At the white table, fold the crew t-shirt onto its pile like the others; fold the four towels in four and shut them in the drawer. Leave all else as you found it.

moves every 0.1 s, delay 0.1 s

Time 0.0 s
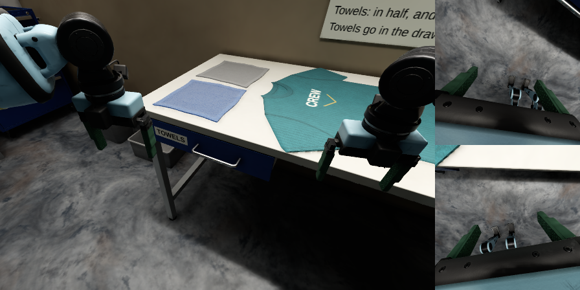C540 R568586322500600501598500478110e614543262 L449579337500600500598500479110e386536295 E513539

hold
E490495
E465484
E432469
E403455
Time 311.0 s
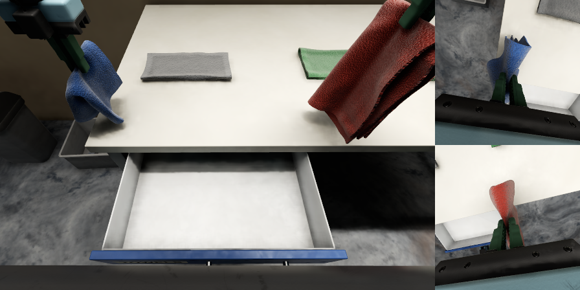C557 R572544331500600503600500499008e617519275 L428571341500600500600500500009e384538282 E500556

hold
hold
hold
hold
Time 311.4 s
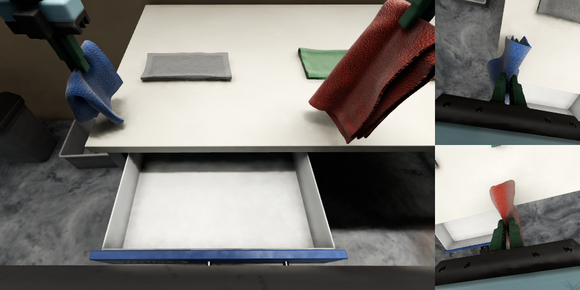C557 R572544331500600503600500499008e617519275 L428571341500600500600500500009e384538282 E500556

hold
hold
hold
hold
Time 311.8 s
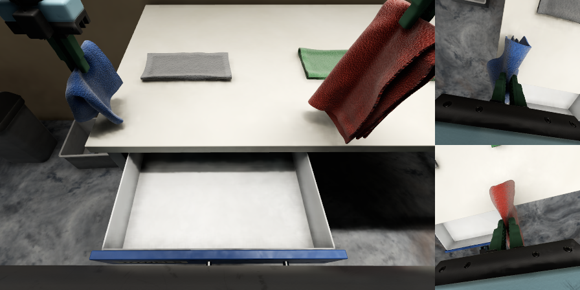C557 R572544331500600503600500499008e617519275 L428571341500600500600500500009e384538282 E500556

hold
hold
R498500491
R495501481
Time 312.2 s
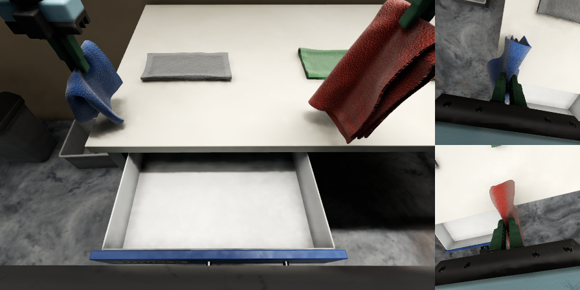C557 R571544330500600503600500499008e617519275 L428571341500600500600500500009e384538282 E500556

R493501473
R492501468
R491501464500499500500
R491502461e512500486
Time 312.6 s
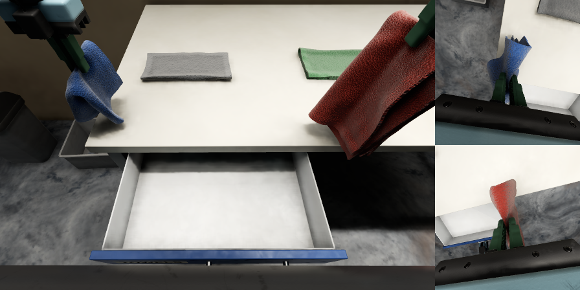C557 R568545318500600504600500499008e621520271 L428571341500600500600500500009e384538282 E500556

R490502460500499500500e511497485
R489503462
R488503466500500500500
R488503471
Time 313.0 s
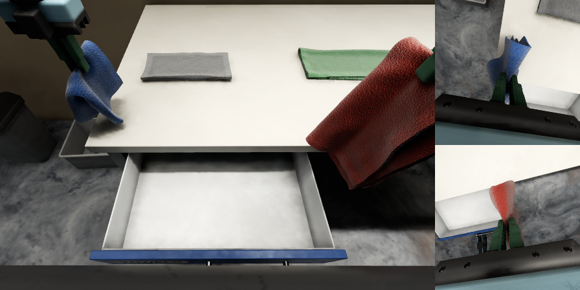C557 R564546301500600505600500500008e626519265 L428571341500600500600500500009e384538282 E500556

R489504478
R490505486500499500500
R490507493
R490510498
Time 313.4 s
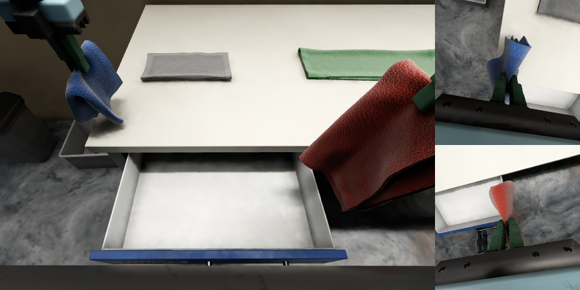C557 R559548293500600505600500501008e626519264 L428571341500600500600500500009e384538282 E500556

R491514500499500500500
R492518500499500499500
R492523500498500499500
R491525500498500499500e497505507
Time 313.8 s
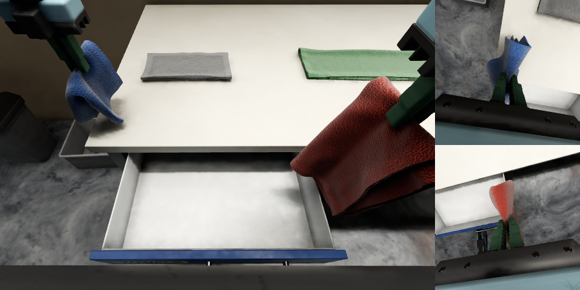C557 R555555293501600504600499501008e625520267 L428571341500600500600500500009e384538282 E500556

R491527500
R491527500499500499500
R491528500498500498500
R490528500
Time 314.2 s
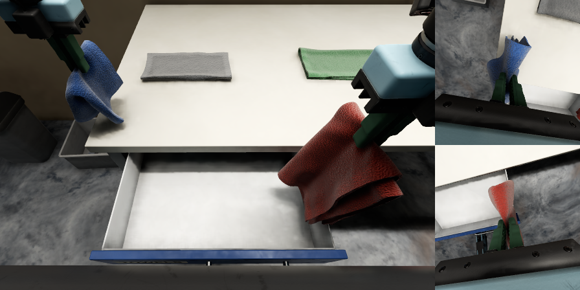C557 R551567293503600501600497501008e623523271 L428571341500600500600500500009e384538282 E500556

R489526500499500499500
R489524499500500498500
R488521499500500498500
R486520500500500498500e487501513
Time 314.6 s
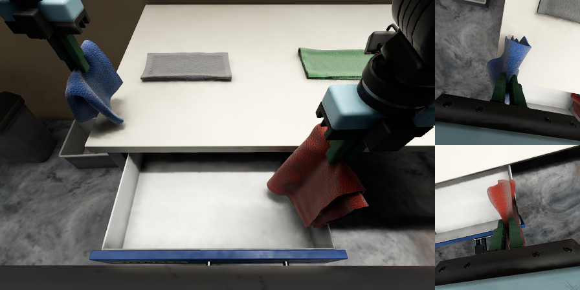C557 R546578293505600500600495501008e619527276 L428571341500600500600500500009e384538282 E500556

R485519500500500498500e484500514
R484517500500500498500e483503515
R483517500500500498500
R482517500500500498500
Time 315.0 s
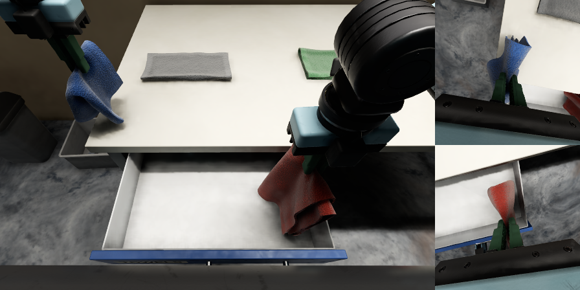C557 R540586293508600500600492501008e612529283 L428572341500600500600500500009e384538282 E500556

R482518499500500497500
R482518499500500497500
R481518500500500498500
R481518500501500498500
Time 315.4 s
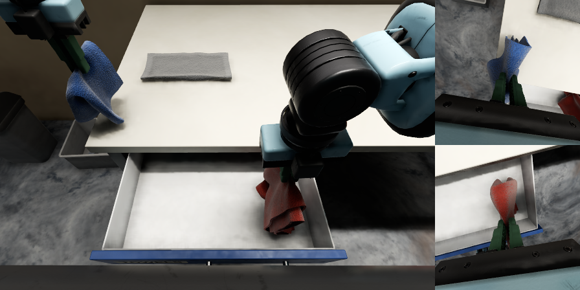C557 R532594293512599499599488501008e602532290 L428572341500600500600500500009e384538282 E500556

R481520500500500497500
R479521500500500496500
R478523499500500496500
R477525499501500496500
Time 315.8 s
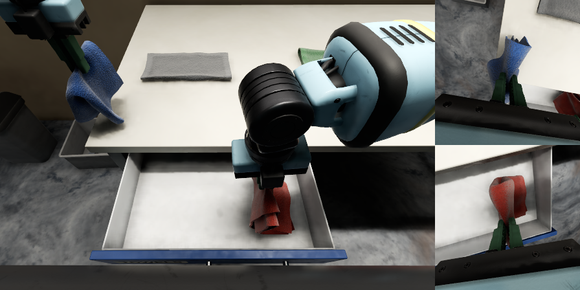C557 R523603293517599500599483500008e591536295 L428572341500600500600500500009e384538282 E500556

R477525499500500496500e466511510
R477524500500499496500
R478522500500500497500
R480519500500500497500
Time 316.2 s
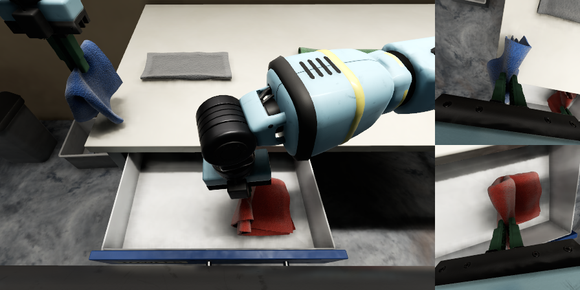C557 R513614292523597500597477501008e576541300 L428571341500600500600500500009e384538282 E500556

R485516499500500497500
R489512499
R494506500
hold
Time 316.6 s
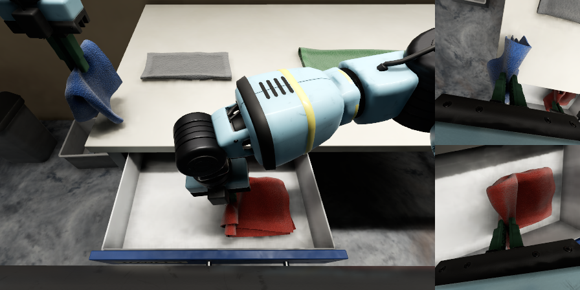C557 R507620292525597500597475501008e566546301 L428571341500600500600500500009e384538282 E500556

hold
R500500500500500499500
hold
hold
hold
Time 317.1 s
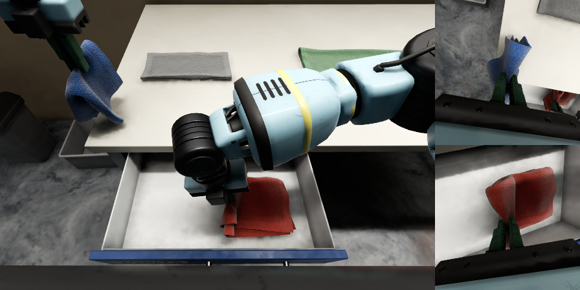C557 R506620292526597500597474501008e565546301 L428571341500600500600500500009e384538282 E500556

hold
R496503500500500498500
R492508500500500497500
R488512499500500496500
R486514500501500496500
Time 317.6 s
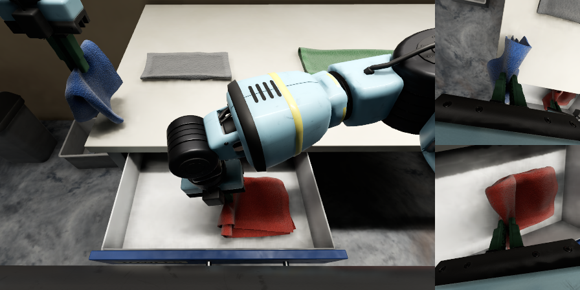C557 R505622292528596500596472501008e562547301 L428571341500600500600500500009e384538282 E500556

R486514500501500496500
R487512500500500496500
R488510499500500496500
R489509499500500496500
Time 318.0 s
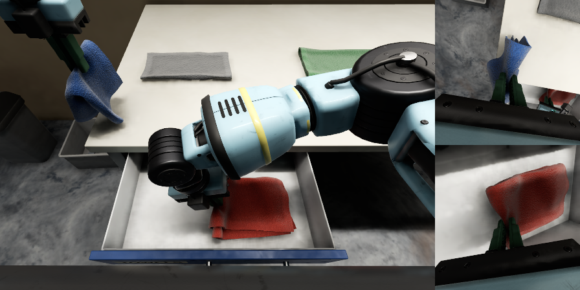C557 R499627292533594500594467500008e552552300 L428571341500600500600500500009e384538282 E500556

R490508500500500496500
R490508500500500496500
R491507500500499497500e483502496
R492506500500500497500
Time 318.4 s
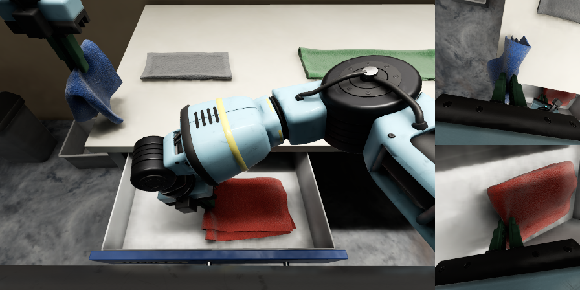C557 R494631292539592500592461500008e544555298 L428571341500600500600500500009e384538282 E500556

R493505500
R495504500500500498500
R498502500
hold
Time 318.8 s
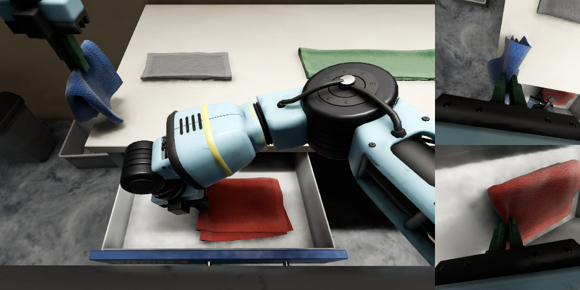C557 R491634292542591500591458500008e539556297 L428571341500600500600500500009e384538282 E500556

hold
R500500500
R500500500500500500510
R499499500500500500506
R499498500500500500516
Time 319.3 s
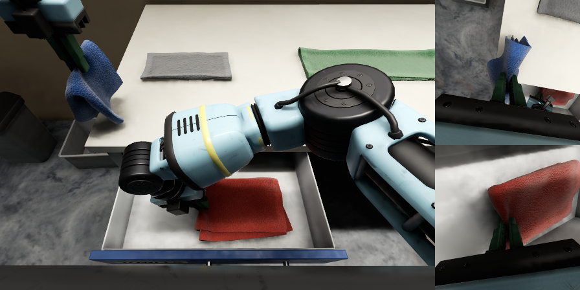C557 R491634292542591500591458501013e539556297 L428571341500600500600500500009e384538282 E500556

R498497500
R497496500500500500512
R496493500
R496490500500500501503
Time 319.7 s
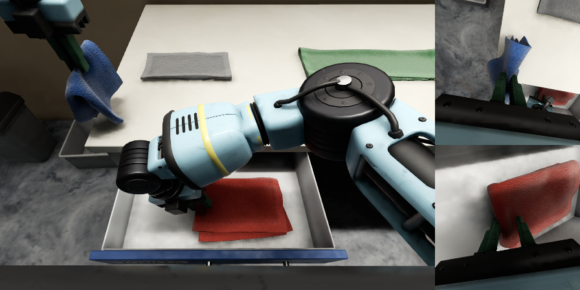C557 R490633292542591500591458501033e538556297 L428571341500600500600500500009e384538282 E500556

R496487500500500503500
R496485500500500504503
R496483501500500504500
R497481500500500504500
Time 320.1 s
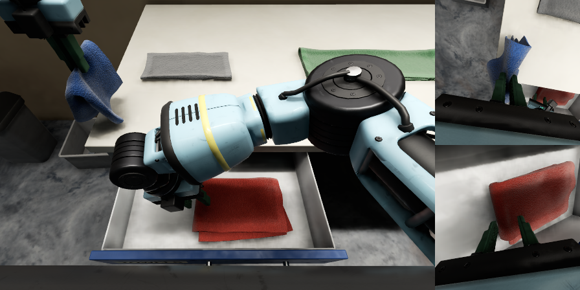C557 R488627292539592500592461501039e540553297 L428571341500600500600500500009e384538282 E500556

R500479500500500505500
R504478500500500506504
R508476501500500506500e523483505
R512474501500500506500e525480504
